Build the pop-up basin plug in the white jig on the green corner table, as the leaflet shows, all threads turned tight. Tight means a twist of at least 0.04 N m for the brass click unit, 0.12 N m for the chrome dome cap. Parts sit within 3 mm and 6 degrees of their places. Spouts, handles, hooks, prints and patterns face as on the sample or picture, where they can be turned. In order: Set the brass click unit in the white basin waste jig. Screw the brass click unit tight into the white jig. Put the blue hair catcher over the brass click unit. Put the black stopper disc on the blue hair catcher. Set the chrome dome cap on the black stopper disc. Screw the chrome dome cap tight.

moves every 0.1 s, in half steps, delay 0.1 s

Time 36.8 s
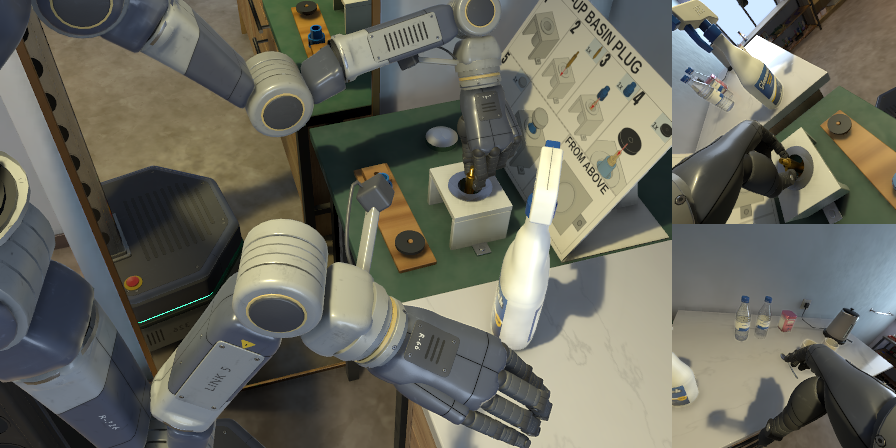C546 R528648340527593525589486457096t515488623i521606624m504606625r487607622l472604602e452671336 L545692453500600500468500595008t516468624i515436625m507455563r490458556l478458551e472654457

L499498498499392498500i500501500m500499504r500502503l500501501
L499498498500392500500i500499500m500502507r500502506l501502505
L499498498500392500500m499501504r500500504l500501503
L499498498500392500500m499501506r500500503l501501505
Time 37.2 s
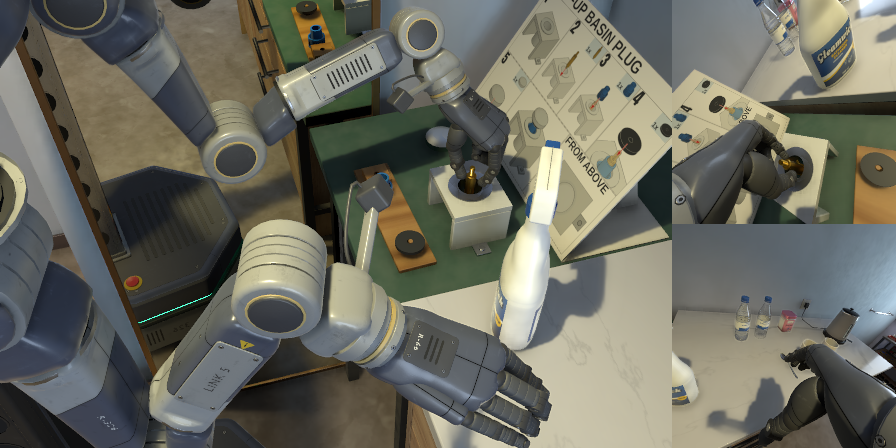C546 R528648340527593525589486457096t515488623i521606624m504606625r487607622l472604602e452671336 L545692453499600500409499541009t516470624i515436625m507456568r490460560l478460554e456667447

L499498498500394500500t500501500m499500505r500500502l500501504
L499498498500396500500m500500505r500500502l501501504
L499498498500394500500r500500502l500500502
L499500498500392500500r500500502
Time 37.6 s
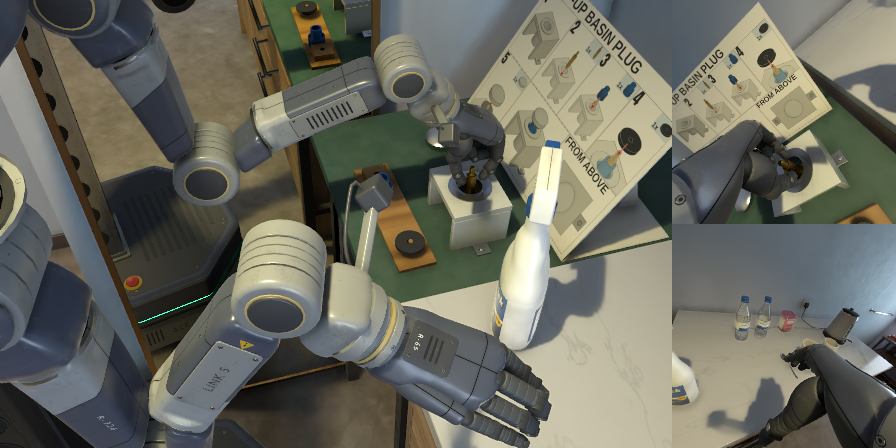C546 R528648340527593525589486457096t515488623i521606624m504606625r487607622l472604602e452671336 L545692453500600500407500463010t516471624i515435625m506456573r490459563l479461559e448670440

L499500498501392502500r500500502
L497498499501392502500t500497500i500502500r500501502
L497496499501400502500t499495500i500505500
L497498499501416502500r500500501
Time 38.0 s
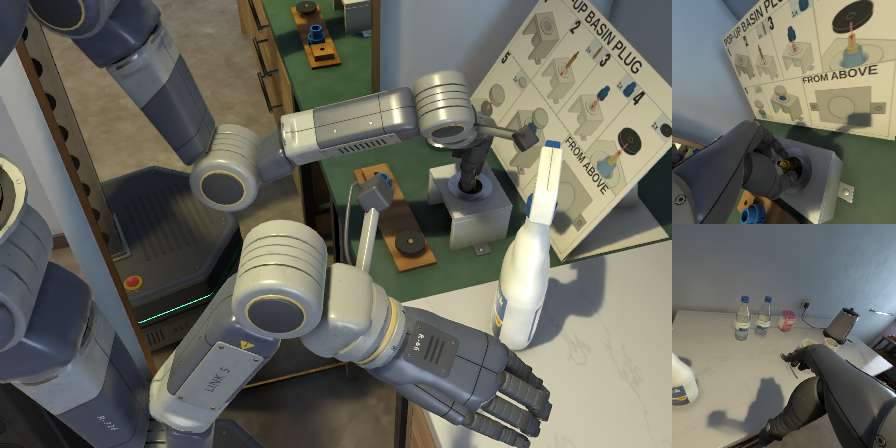C546 R528648340527593525589486457096t515488623i521606624m504606625r487607622l472604602e452671336 L545692453501600500462500407009t516470624i515436625m506456574r490460566l478461559e457666433

L497498499501454502500t500499500
L497498499500496500500t501496499i501503499r500500499
L498498501500532500500t502490497i502508497m500500497r500500497l501500498
L498498501500560500500t502485495i502513495
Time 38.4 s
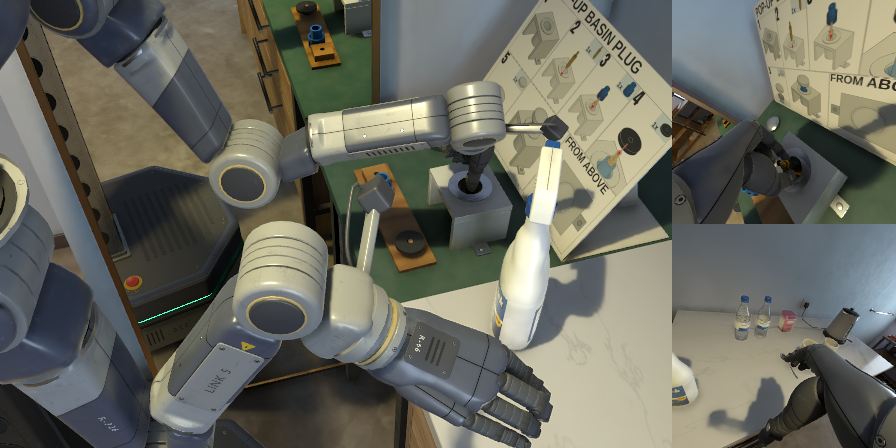C546 R528648340527593525589486457096t515488623i521606624m504606625r487607622l472604602e451671336 L545692453500600500484500401004t515468624i516440625m506456574r490460566l478461559e465661430

L498498501500582500500m500500497r500500497l501499497
L498498501500598500500t501485495i502513495m500500497r500500497
L498498501500604500500m500500497l500500498
L499498503499606498500m500500497r500500497l500500498
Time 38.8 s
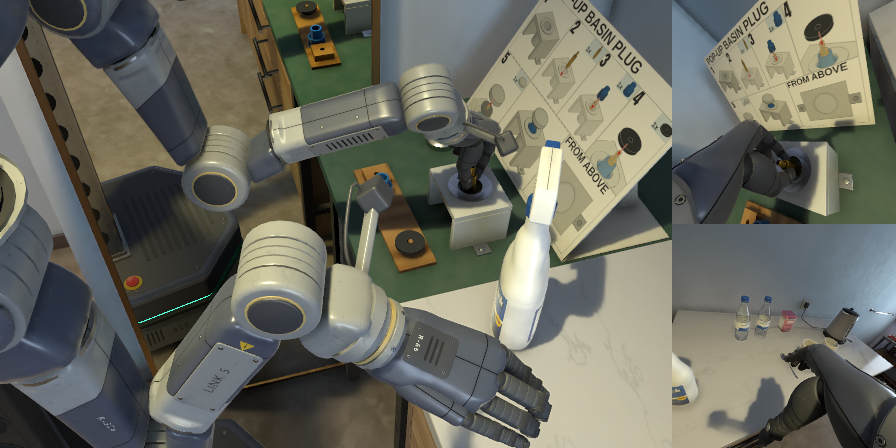C546 R528648340527593525589486457096t515488623i521606624m504606625r487607622l472604602e451671336 L545692453499600500428500431002t515466624i516442625m506456570r490460562l479460556e454668435

L501498502499606498500m500500497l500500498
L501498502499606498500
L501498502499606498500m500500497r500499497l500499498
L501498502499606498500
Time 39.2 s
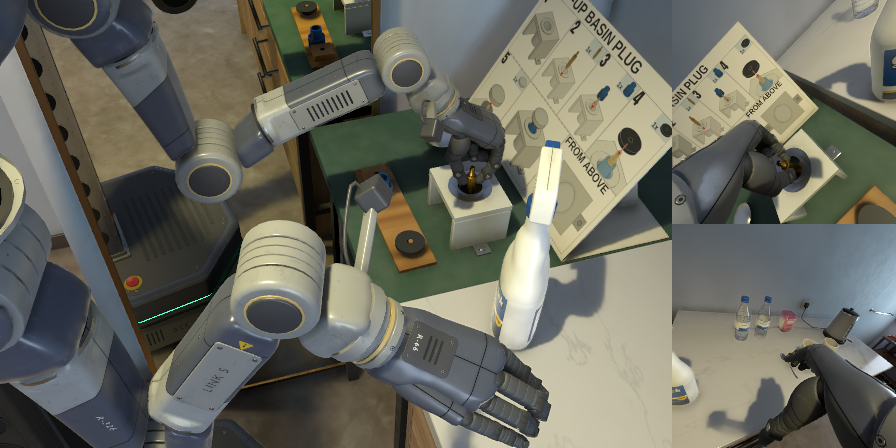C546 R528648340527593525589486457096t515488623i521606624m504606625r487607622l472604602e452671336 L545692453499600500400499503002t516466624i517442624m506456567r490460559l479460554e449670441

L501498502499606498500i501512496m500500497l500499498
L501498502499606498500
L501496502499606498500t499485495m500499498r500499499e577450542
L501496502498606501500
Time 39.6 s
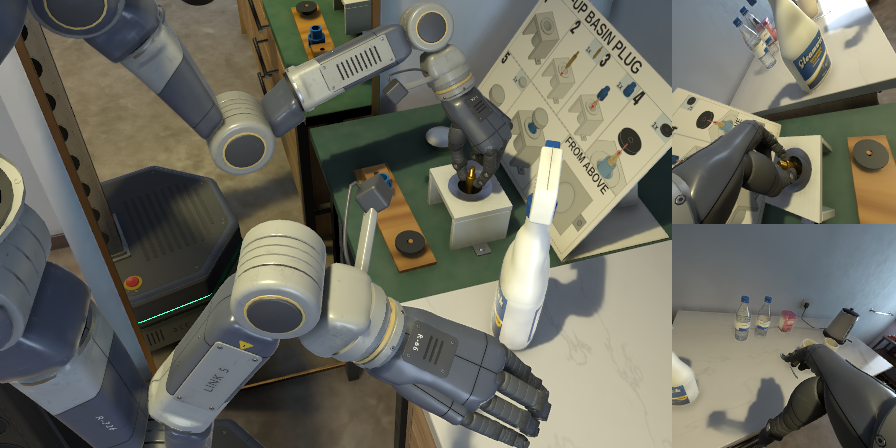C546 R528648340527593525589486457096t515488623i521606624m504606625r487607622l472604602e452671336 L544692453500600501432499574003t517467624i516442625m507456563r490459557l478458552e459665450

L503498501498606501500
L503498501499604498500r499498499l500500499
L501496502499594498500
L501496502500580500500
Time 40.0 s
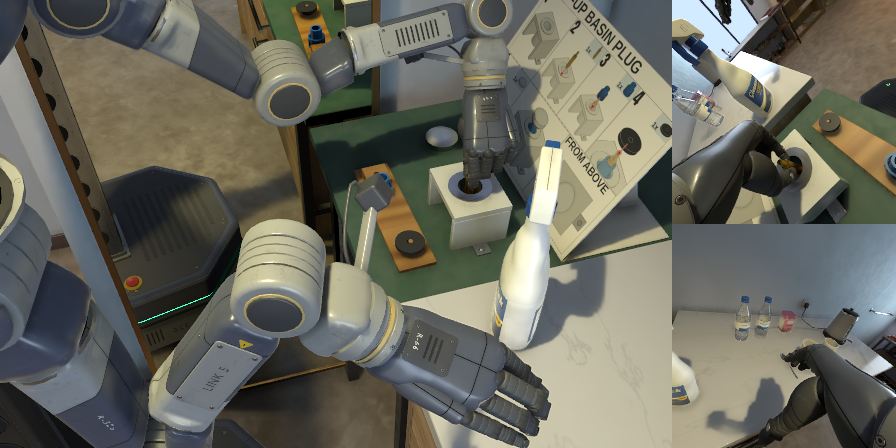C546 R528648340527593525589486457096t515488623i521606624m504606625r487607622l472604602e452672336 L544692453500600500504500600003t518466624i516442625m507455563r490457556l478458551e476650458

L503496501500550500500
L502496499500520500500t496486495
hold
hold
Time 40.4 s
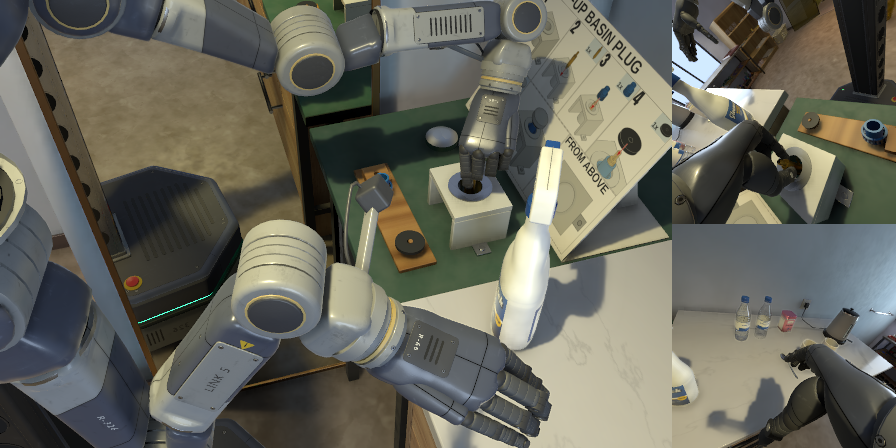C546 R528648340527593525589486457096t515488623i521606624m504606625r487607622l472604602e452672336 L544692453500600500534500594002t517465624i516441625m507455563r489457556l478458551e484638460

L502496499500508500500t497489496i502512496
L502496499500514500500t499495499i501505499
Lt500501500i500499500
Lt500502500i499498500
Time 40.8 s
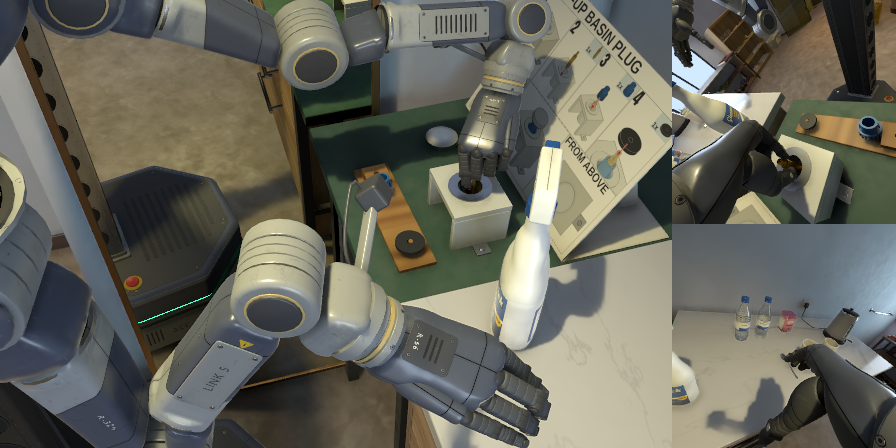C546 R528648340527593525589486457096t515488623i521606624m504606625r487607622l472604602e452672336 L544692453500600500540500592003t517466624i516440625m507455563r489457556l478458551e486636460

Lt499503500i499498500
L499498498500502500500t500503500i500498500
hold
hold
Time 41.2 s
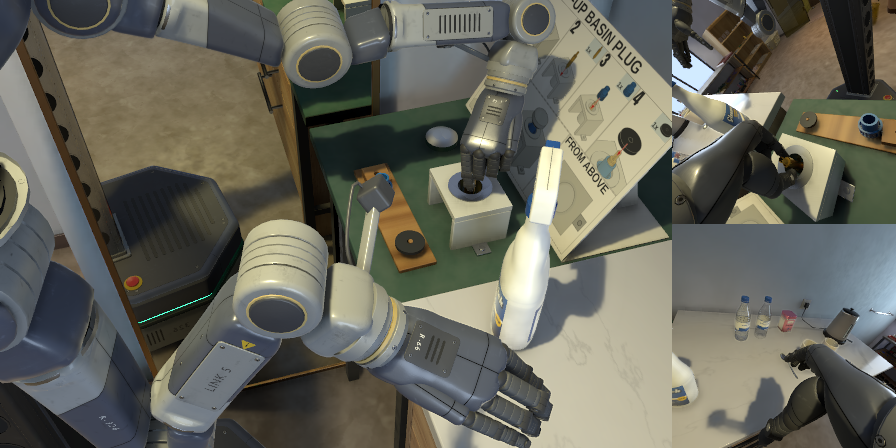C546 R528648340527593525589486457096t515488623i521606624m504606625r487607622l472604602e452672336 L545692453500600500541500591008t517469624i515437626m507455563r489457556l478458551e486635459

L495496499t499501500m500500502r500501502l500501501
Lt498501500i499499500m500501507r500502506l501502505
L497498499500482500500m500501505r500502504l501501504
L497498499500450500500m500501507r500501507l501501506
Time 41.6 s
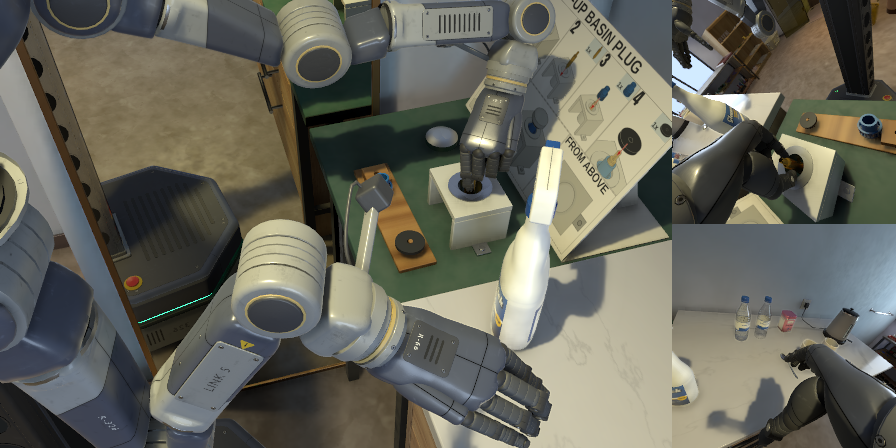C546 R528648340527593525589486457096t515488623i521606624m504606625r487607622l472604602e452672336 L545692453500600500539500592009t516470624i515436626m507456567r490458559l478460554e486635459

L496500500500422500500m500500505r500501505
L496500500500404500500m500500505r500501505l501501504
L497498499500394500500r500500502l500500502
L497496499500390500500r500500501
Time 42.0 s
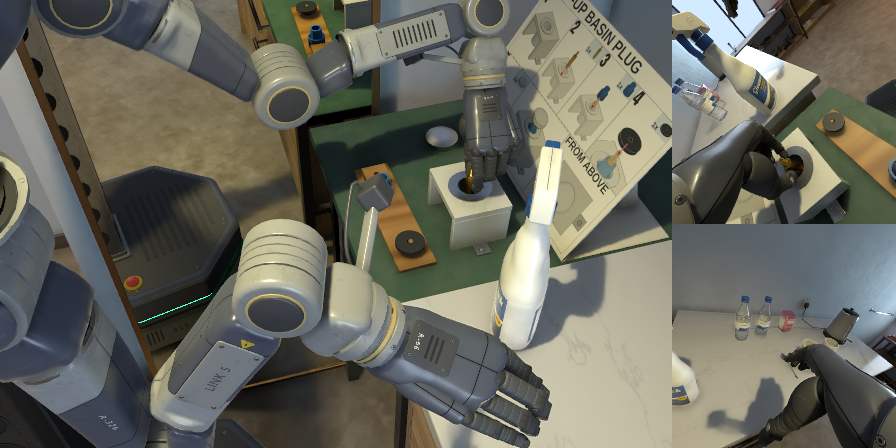C546 R528648340527593525589486457096t515488623i521606624m504606625r487607622l472604602e452672336 L545692453500600500479500598010t515470624i515435626m507456573r490460565l479461559e475651458

L499498498500390500500m499500501
L499498498500392500500
L497498499500392500500
L497498499500390500500
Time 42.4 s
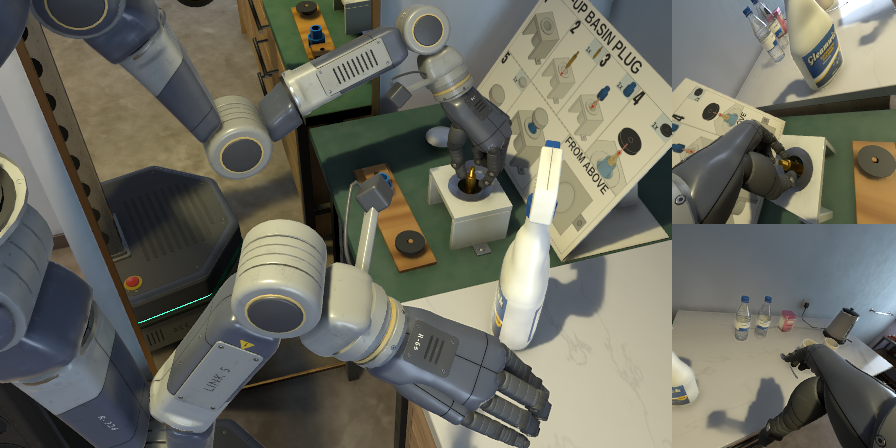C546 R528648340527593525589486457096t515488623i521606624m504606625r487607622l472604602e452672336 L545692453499600500413499550010t515470624i515435626m506456574r490460566l478461559e458666448

L499498498500392500500
L500498500500394500500
L500498500500394500500
L499498498502392499500
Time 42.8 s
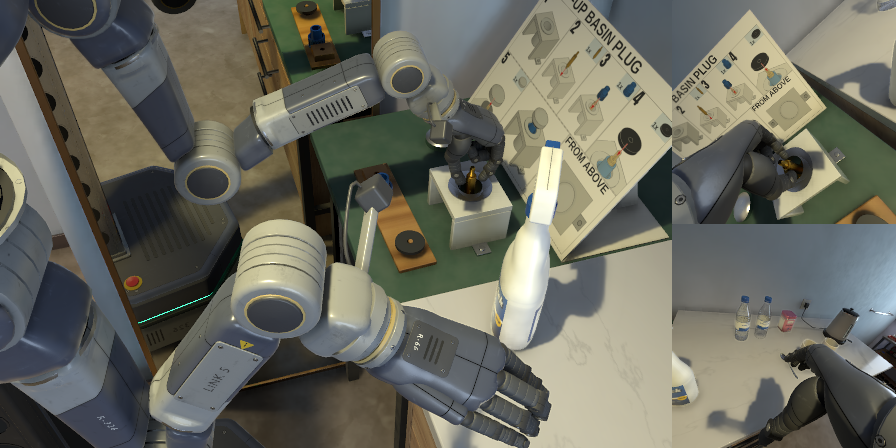C546 R528648340527593525589486457096t515488623i521606624m504606625r487607622l472604602e452672336 L545692453499600499404499472010t515470624i515435626m506456574r490460566l478461559e448670440

L499500498501390502500
L499500498501390502500
L499498498501396502500t500496500i501506500
L496498498501408502500
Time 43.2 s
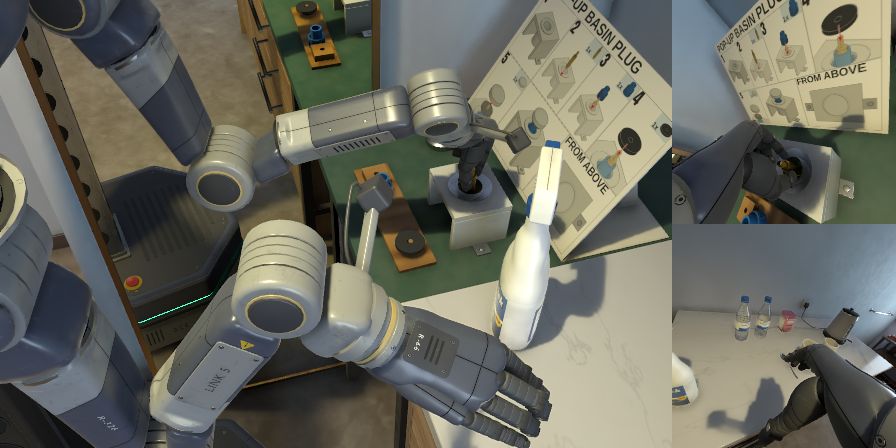C546 R528648340527593525589486457096t515488623i521606624m504606625r487607622l472604602e452672336 L545692453500600500455500411010t515471624i515435626m506456574r490460566l478461559e456667434

L496496498501436502500t500496500i501506500
L497496499500478500500t500498499i500503498l501500500
L498498501500516500500t501493498i501508497m500500498r500500498l501500498
L498498501500544500500t501487496i502513495m500500497r500500497
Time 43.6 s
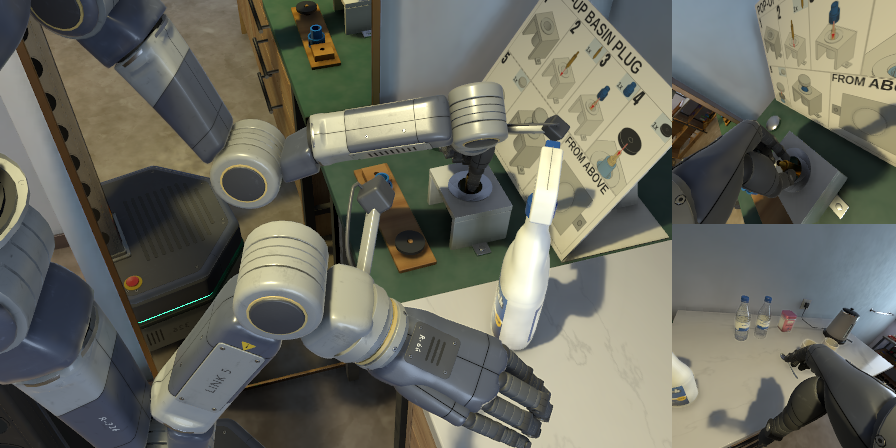C546 R528648340527593525589486457096t515488623i521606624m504606625r487607622l472604602e452672336 L545692453500600500488500401005t515468624i516441625m506456574r490460566l479461559e465661430

L497498499498564501500t501486495i502513495l501500497
L498498501500578500500t501485495i502513495m500500497r500500497
L498498501500584500500m500500497r500500497l501500498
L498498501500588500500m500500497l500500498
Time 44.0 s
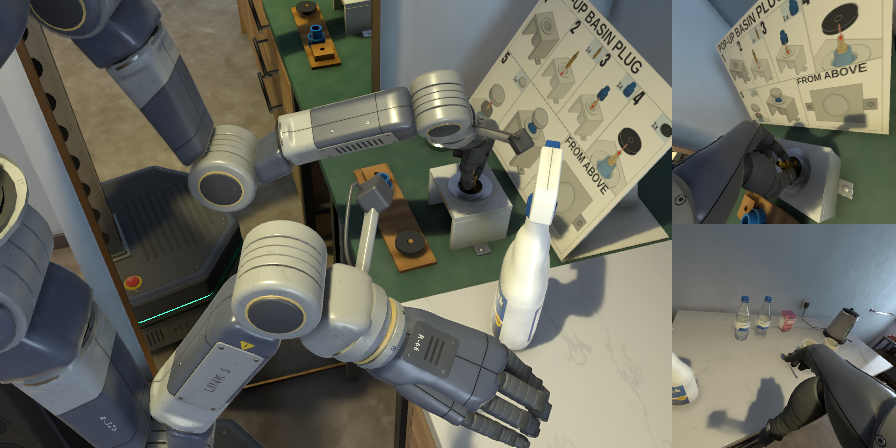C546 R528648340527593525589486457096t515488623i521606624m504606625r487607622l472604602e452672336 L545692453500600500441500419003t515467624i516442625m506456571r490460562l479461556e456667434

L498498501499584498500m500500497r500500497l500500498
L499498503499572498500
L499496503501552497500m500500497r500499497l500499498
L499496503501526497500
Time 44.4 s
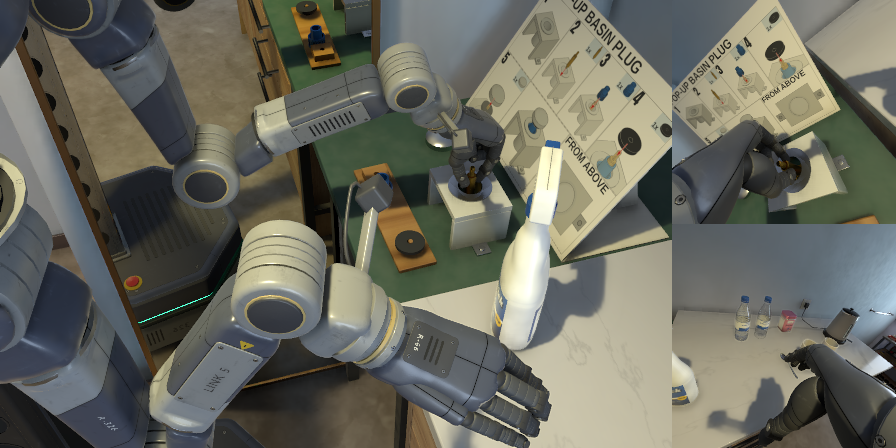C546 R528648340527593525589486457096t515488623i521606624m504606625r487607622l472604602e452672336 L545692453500600500407500464003t516467624i516443625m506456567r490460559l479461554e449670439

Lm500500497r500499498l500499498
hold
Lm500500497r500499498l500499499
L499498503500502500500
L499496503500510500500
